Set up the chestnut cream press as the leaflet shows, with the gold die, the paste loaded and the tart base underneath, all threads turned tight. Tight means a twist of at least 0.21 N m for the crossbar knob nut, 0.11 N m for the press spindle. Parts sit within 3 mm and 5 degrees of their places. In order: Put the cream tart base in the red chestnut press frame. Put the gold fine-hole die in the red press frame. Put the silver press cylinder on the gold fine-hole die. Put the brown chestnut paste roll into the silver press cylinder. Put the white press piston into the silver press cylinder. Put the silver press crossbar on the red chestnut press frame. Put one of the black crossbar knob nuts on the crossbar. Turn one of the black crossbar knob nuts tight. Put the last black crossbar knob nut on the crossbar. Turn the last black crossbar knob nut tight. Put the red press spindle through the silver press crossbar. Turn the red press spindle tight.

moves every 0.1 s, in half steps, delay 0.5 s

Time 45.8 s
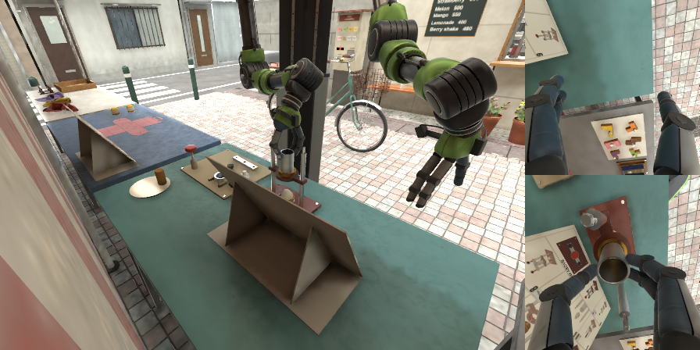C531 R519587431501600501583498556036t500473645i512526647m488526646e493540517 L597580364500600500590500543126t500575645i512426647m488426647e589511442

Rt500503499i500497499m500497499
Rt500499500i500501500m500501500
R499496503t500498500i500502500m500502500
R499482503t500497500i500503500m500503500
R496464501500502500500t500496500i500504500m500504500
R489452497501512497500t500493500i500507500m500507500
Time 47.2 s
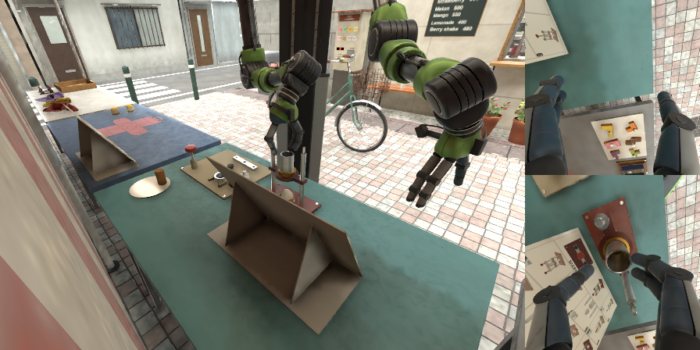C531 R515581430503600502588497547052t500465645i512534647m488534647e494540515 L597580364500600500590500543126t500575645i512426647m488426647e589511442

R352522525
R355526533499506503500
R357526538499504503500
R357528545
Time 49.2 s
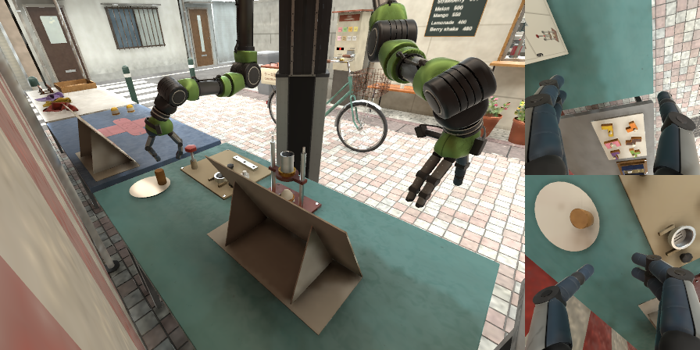C531 R408599458502600501596498529053t500465645i512535647m488535647e483541526 L597580364500600500590500543126t500575645i512426647m488426647e589510442

hold
hold
hold
hold
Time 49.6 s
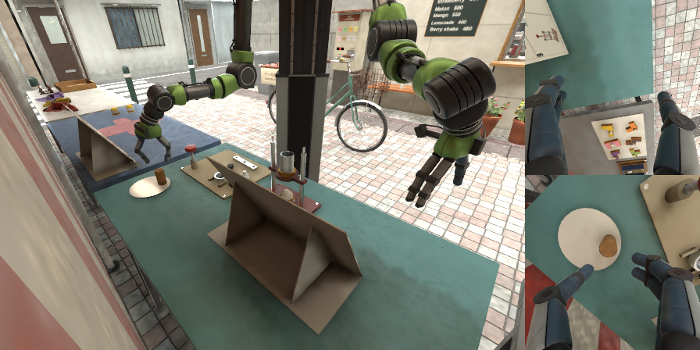C531 R394606467501600500596499529053t500465645i512535647m488535647e479541524 L597580364500600500590500543126t500575645i512426647m488426647e589510442

hold
hold
R503498501
hold
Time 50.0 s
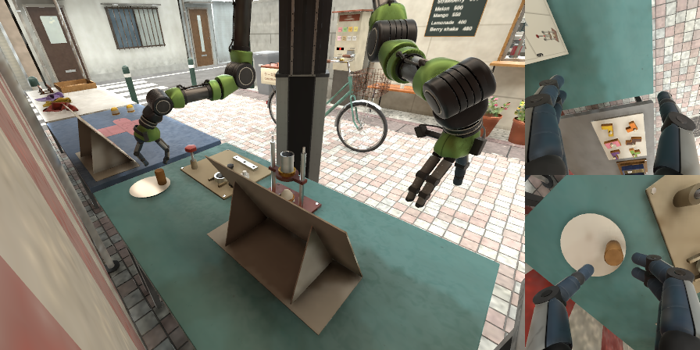C531 R392609468500600500596500528053t500465645i512535647m488535647e478541524 L597580364500600500590500543126t500575645i512426647m488426647e589510442

hold
R504514501t500502500i500498500m500498500
R504528501t500510499i500492499m500492499
R504542501t500502500i500498500m500498500
R503546501t500511498i500491499m500491499
R503546501t500498501i500501501m500501501
R503540503
R503526503
Ri500501500
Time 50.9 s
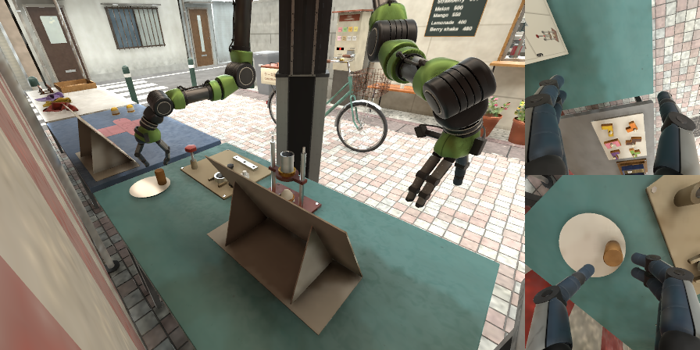C531 R392611468500600500596500528048t500467645i512533646m488533646e478541523 L597580364500600500590500543126t500575645i512426647m488426647e589510442

R501504502
hold
hold
hold
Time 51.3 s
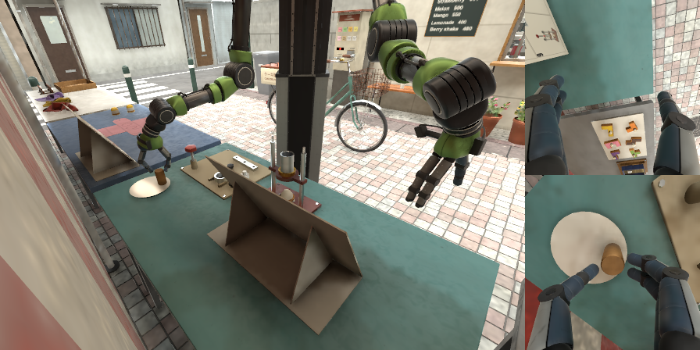C531 R392618468500600500596500528042t500471645i512530647m488530647e477541523 L597580364500600500590500543126t500575645i512426647m488426647e589510442

Rt500506500i500494500m500494500
hold
Rm500494500
Rt500506500i500494500m500494500
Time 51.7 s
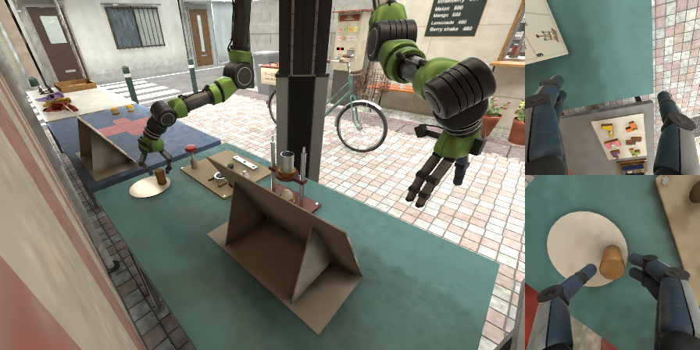C531 R392620468500600500596500528045t500469646i512530647m488531647e477541522 L597580364500600500590500543126t500575645i512426647m488426647e589510442

Rt500506500i500494500m500494500
Rt500506500i500494500m500494500
Rt500502499i500498499m500498499
Rt500503499
hold
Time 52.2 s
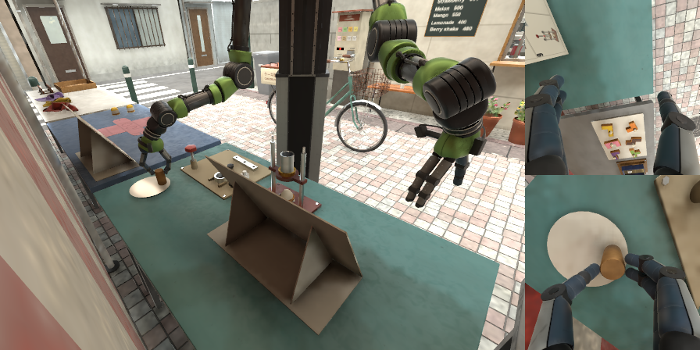C531 R392620468500600500596500528034t500474646i512525647m488525647e477541522 L597580364500600500590500543126t500575645i512426647m488426647e589510442

hold
hold
R501486502501498502500
R504474501
R517456494500494500500
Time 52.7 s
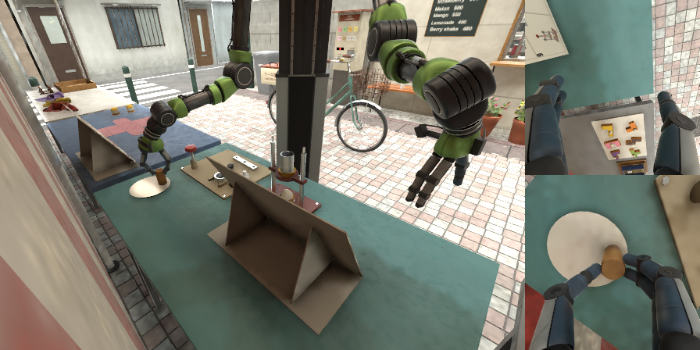C531 R392620468500600500596500528029t500476646i512523647m488522647e477541522 L597580364500600500590500543126t500575645i512426647m488426647e589510442

R537444484500490500500
R566432470500486500500
R593426457500484500500
R614426448499484498500
R623428445499484498500
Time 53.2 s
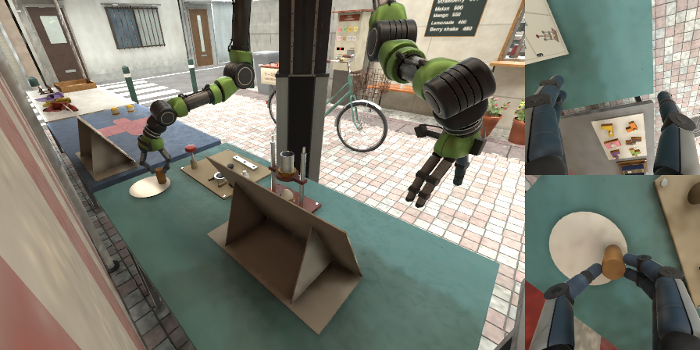C531 R393618468500600500596500529028t500477646i512523647m488522647e477541523 L597580364500600500590500543126t500575645i512426647m488426647e589510442

R629434445499486498500
R631436445499488498500
R634440446499488498500
R634440448499488498500
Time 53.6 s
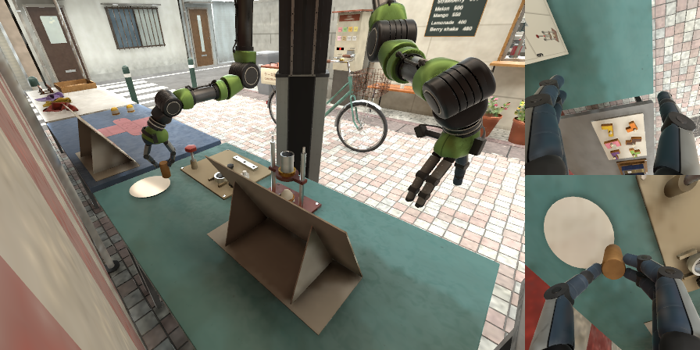C531 R403608463499600500594500535028t500477646i512523647m488522647e483541526 L597580364500600500590500543126t500575645i512426647m488426647e589510442

R637442449497490499500
R638442451497490499500
R639444455498490501500
R639446457500490500500
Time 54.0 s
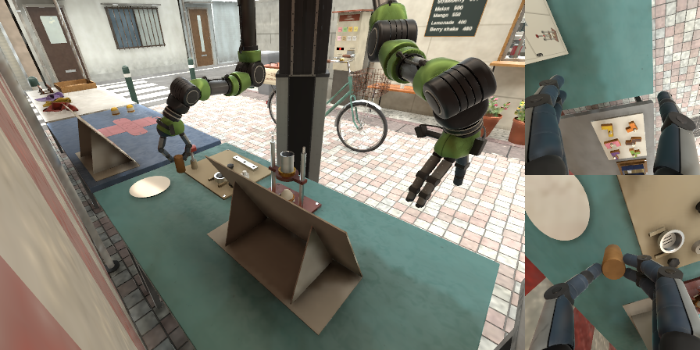C531 R420599455499600500591500542028t500477646i512523647m488522647e488541532 L597580364500600500590500543126t500575645i512426647m488426647e589510442

R642446458499490498500
R643448460499490498500
R646448463499488498500
R646450465499488498500
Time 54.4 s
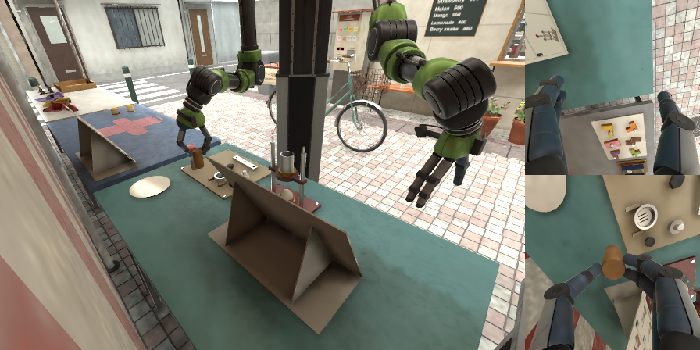C531 R444589446499600500588501548028t500477646i512523647m488522647e489541535 L597580364500600500590500543126t500575645i512426647m488426647e589510442

R648452469499488498500
R649454472499488498500
R650456476499488498500
R649460481499486498500
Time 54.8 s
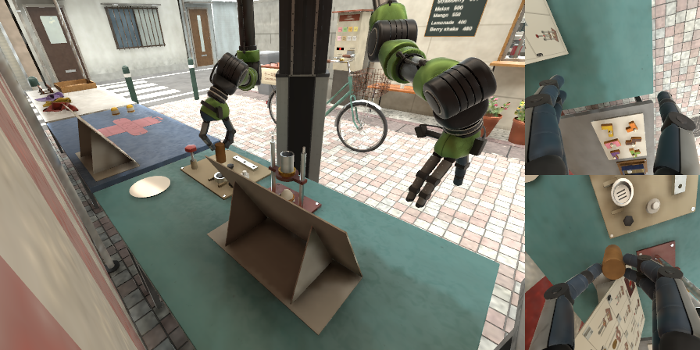C531 R466580439498600499585502552028t500477646i512523647m488522647e487541534 L597580364500600500590500543126t500575645i512426647m488426647e589510442

R645466486501486497500
R634474492501484497500
R612488495503484497500
R586502499505484496500
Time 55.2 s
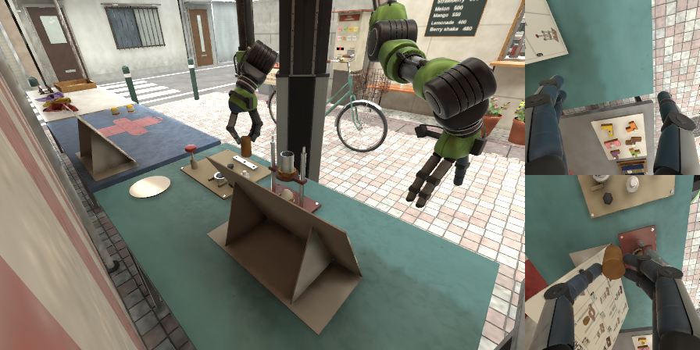C531 R489573434499600499582502558028t500477646i512523647m488522647e487541528 L597580364500600500590500543126t500575645i512426647m488426647e589510442

R553512502505488496500
R527518504503492497500
hold
hold
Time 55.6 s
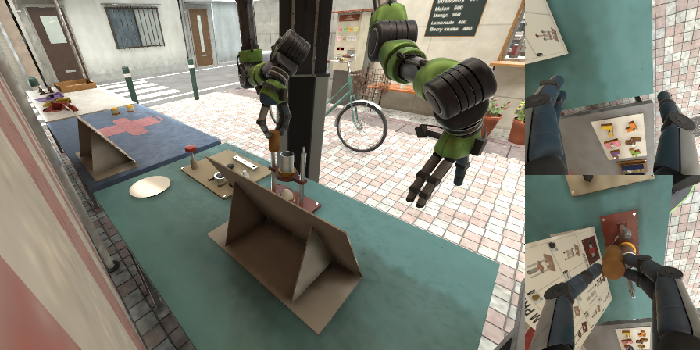C531 R511568431499600499577502564028t500477646i512523647m488522647e491541519 L597580364500600500590500543126t500575645i512426647m488426647e589511442

R499502503
hold
hold
hold
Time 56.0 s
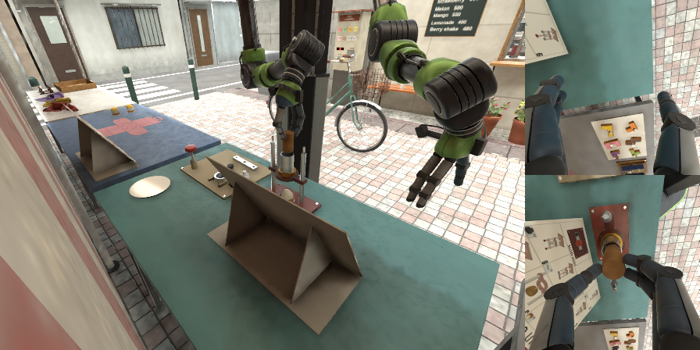C531 R520570431500600501573499569028t500477646i512523647m488522647e494540516 L597580364500600500590500543126t500575645i512426647m488426647e589511442

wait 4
R493494504497500497500
R489488506494500496500
R488486508491500492500
R488484508489500493500
hold
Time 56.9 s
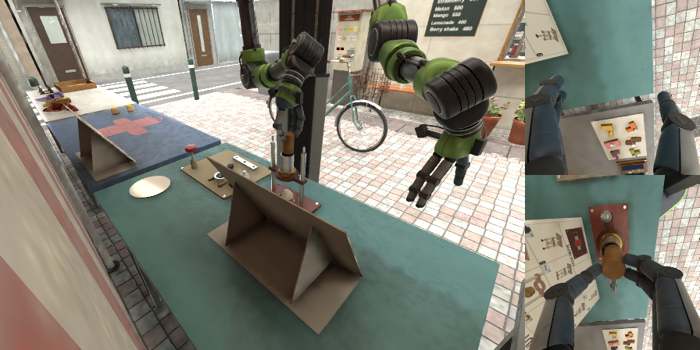C531 R520571431501600501572499569028t500477646i512523647m488522647e494540516 L597580364500600500590500543126t500575645i512426647m488426647e589511442

hold
hold
hold
R498502501499500498500
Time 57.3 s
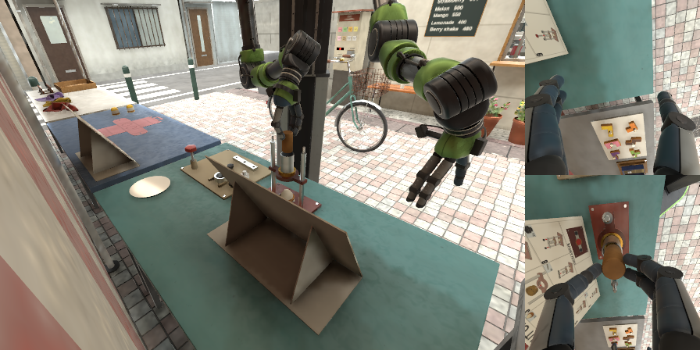C531 R518569431503600498572499569028t500477646i512523647m488522647e493540518 L597580364500600500590500543126t500575645i512426647m488426647e589511442

R498506501
R498510501
R499514503
R501524502
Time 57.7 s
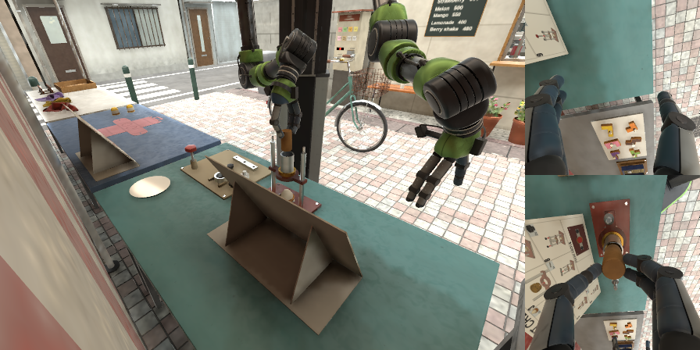C531 R518568432505600495572500569028t500477646i512523647m488522647e492541520 L597580364500600500590500543126t500575645i512426647m488426647e589511442

R501538502
R501550502
R499558504
R499558504
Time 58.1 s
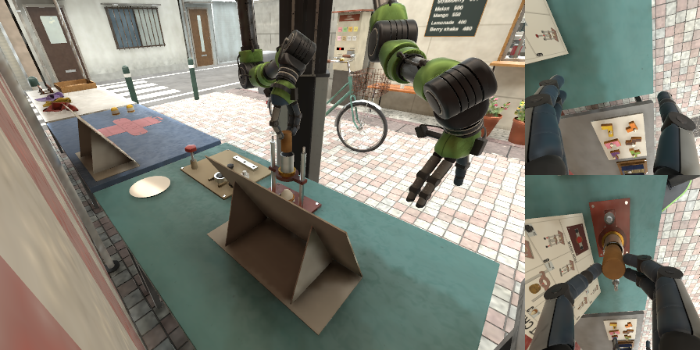C531 R518570431505600495572499569028t500477646i512523647m488522647e491541520 L597580364500600500590500543126t500575645i512426647m488426647e589511442

R499554504
R499536503
R499520503
hold
